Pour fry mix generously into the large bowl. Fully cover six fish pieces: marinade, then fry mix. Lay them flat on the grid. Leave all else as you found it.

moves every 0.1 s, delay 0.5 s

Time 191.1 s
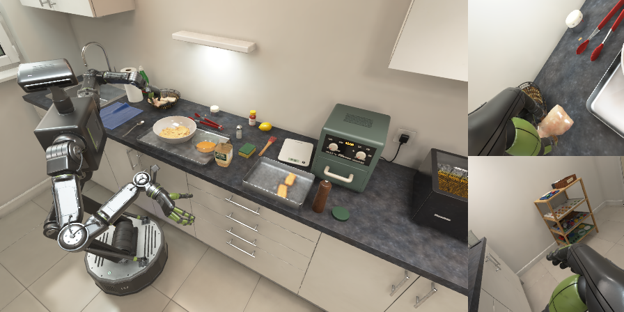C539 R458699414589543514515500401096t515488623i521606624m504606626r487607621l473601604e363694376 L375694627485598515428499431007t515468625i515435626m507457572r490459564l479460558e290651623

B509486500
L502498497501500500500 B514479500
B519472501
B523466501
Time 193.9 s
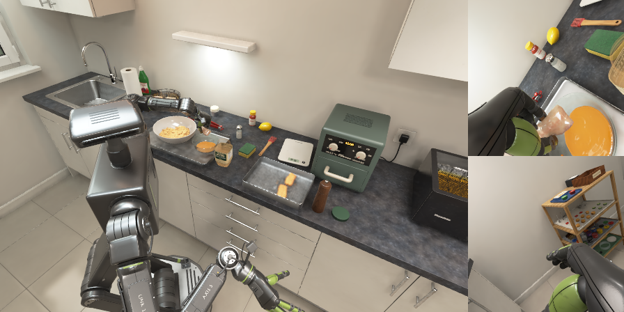C539 R545699331589543515516500401096t515488623i521606624m504606626r487607621l473601604e449694293 L460693543485598515428500430007t515468625i515435626m507457572r490459564l479460558e374651539

hold
hold
hold
hold
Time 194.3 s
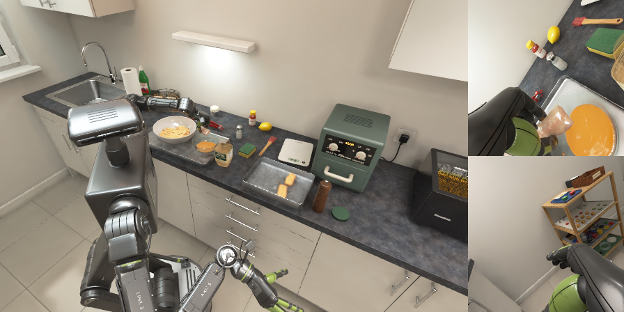C539 R544699332589542515516500401096t515488623i521606624m504606626r487607621l473601604e449694293 L459694544485598515428500430007t515468625i515435626m507457572r490459564l479460558e375651539

hold
L504510496
L508523494
L507534495
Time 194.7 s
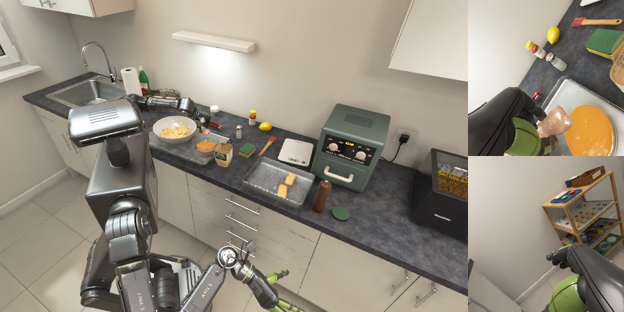C539 R544699332589542515516500401096t515488623i521606624m504606626r487607621l473601604e449694293 L459694544485598515428500430007t515468625i515435626m507457572r490459564l479460558e375651539

L503540497
L501539499
L500534499
L500526499
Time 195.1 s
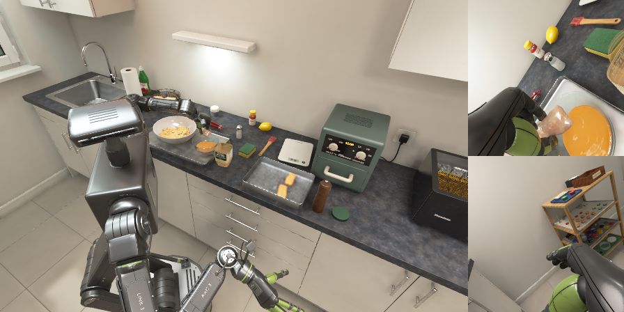C539 R544699332589542515516500401096t515488623i521606624m504606626r487607621l473601604e449694293 L460697543485598515428500430007t515468625i515435626m507457572r490459564l479460558e375652540

L500517499
L500508499
L499502500
L499499500
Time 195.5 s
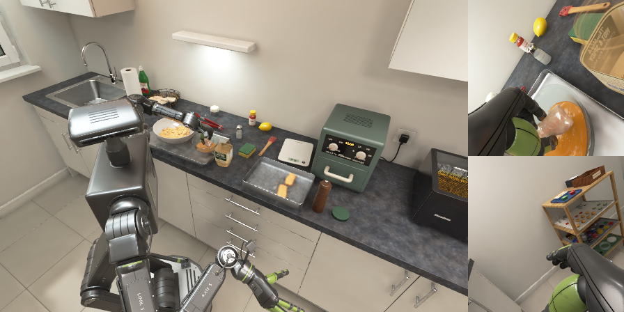C539 R544699332589543515516500401096t515488623i521606624m504606626r487607621l473601604e449694293 L462714542485598515428500430007t515468625i515435626m507457572r490459564l479460558e379652541

hold
hold
hold
Lt500497499i500503499
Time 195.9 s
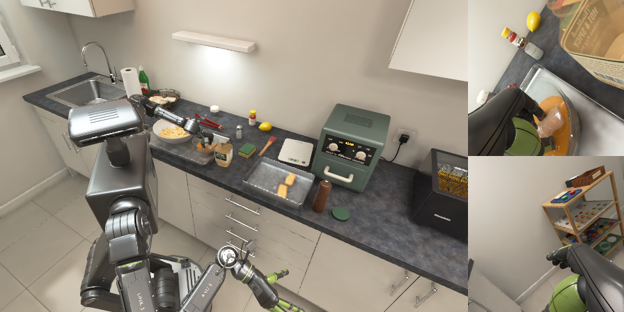C539 R544699332589543515516500401096t515488623i521606624m504606626r487607621l473601604e449694293 L462721542485598515428500430007t515468625i515435626m507457572r490459564l479460558e381653541

Lt500503500i500498499m499500501r500500501l500500501
Lt500511500i500491500
Lt500514499i500488499m500500502r500500502
Lt501513500m500500501
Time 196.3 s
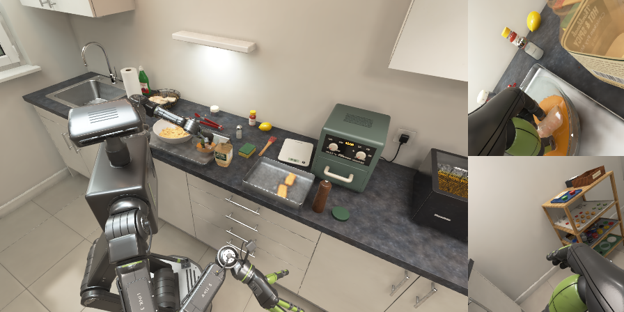C539 R544699332589542515516500401096t515488623i521606624m504606626r487607621l473601604e449694293 L462721542485598515428500430007t515468625i515435626m507457572r490459564l479460558e381653541

Lt501507500
Li500498500
hold
hold
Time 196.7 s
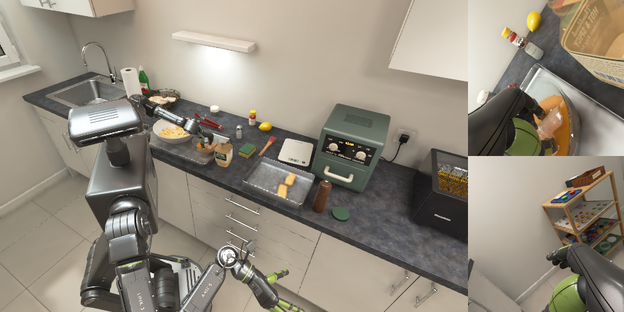C539 R544699332589543515516500401096t515488623i521606624m504606626r487607621l473601604e449694293 L462721542485598515428500430012t514472625i515433626m506457573r490459565l479460559e381653541

hold
L500497500
L500490500
L498483501
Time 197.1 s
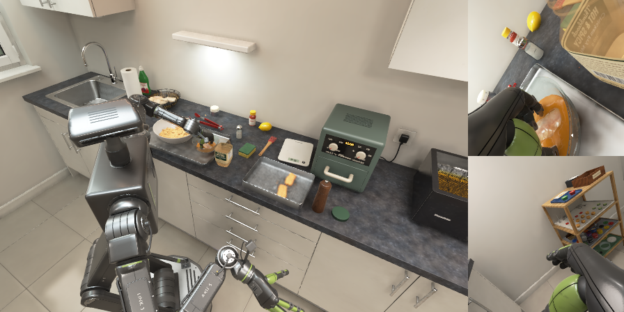C539 R544699332589542515516500401096t515488623i521606624m504606626r487607621l473601604e449694293 L462721542485598515428500430029t515484625i515423625m506457574r490459566l479460559e381653541

L494481504
L490481508
L488484510
L489488510
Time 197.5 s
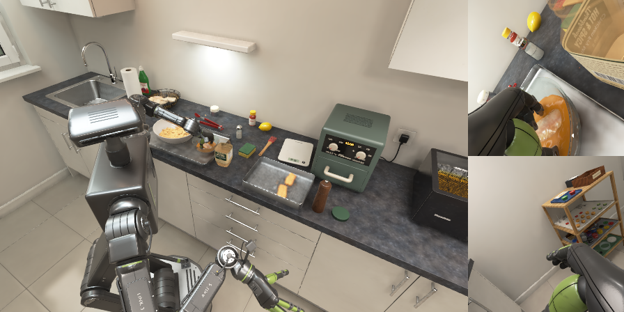C539 R544699332589543515516500401096t515488623i521606624m504606626r487607621l473601604e449694293 L462720542485598515428500430029t515484625i515423625m506457574r490459566l479460559e381653541

L493494506
hold
hold
hold
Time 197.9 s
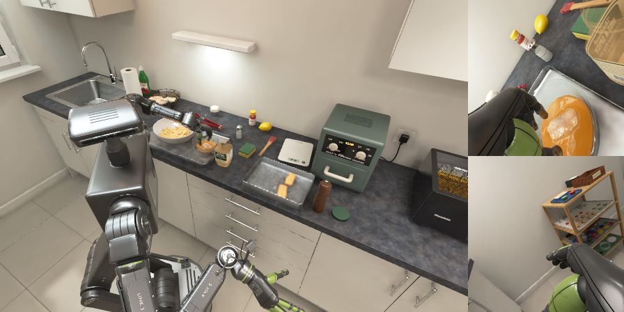C539 R544699332589542515516500401096t515488623i521606624m504606626r487607621l473601604e449694293 L459712545485598515428500430029t515484625i515423625m506457574r490459566l479460559e376651540

hold
L500499500
hold
L500500500
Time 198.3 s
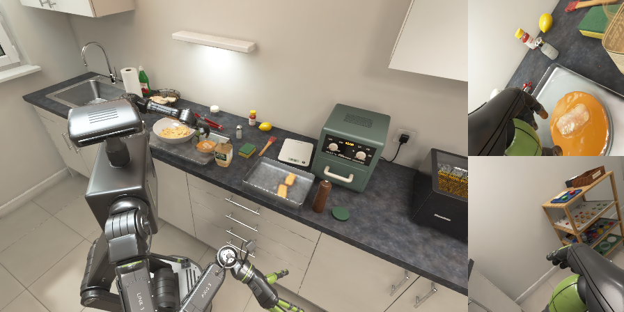C539 R544699332589542515516500401096t515488623i521606624m504606626r487607621l473601604e449694293 L457710547485598515428500430029t515484625i515423625m506457574r490459566l479460559e372650538

hold
hold
hold
hold
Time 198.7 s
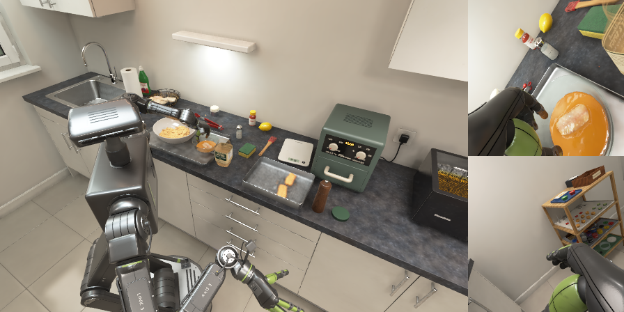C539 R544699332589542515516500401096t515488623i521606624m504606626r487607621l473601604e449694293 L457710547485598515428500430029t515484625i515423625m506457574r490459566l479460559e372650538

hold
L509499491500506499500
L517499483500512499500
L519503482500513500500
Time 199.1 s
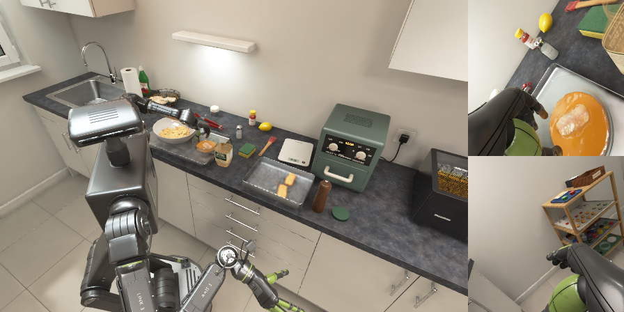C539 R544699332589542515516500401096t515488623i521606624m504606626r487607621l473601604e449694293 L457710547485598515428500430029t515484625i515423625m506457574r490459566l479460559e372650538

L517509484500510500500
L509515491500506500500
L502518497
L499518500
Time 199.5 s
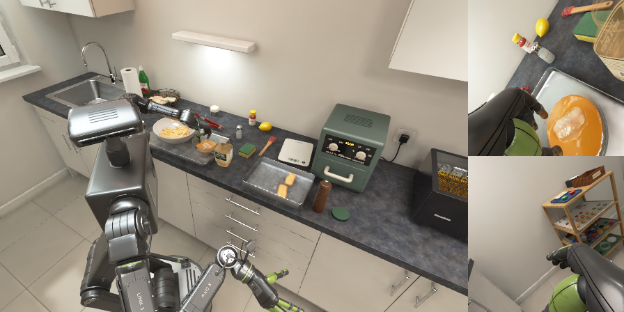C539 R544699332589542515516500401096t515488623i521606624m504606626r487607621l473601604e449694293 L460710544487598516424500435029t515484625i515423625m506457574r490459566l479460559e373650539

L499516500
L500509500
L500502500
hold
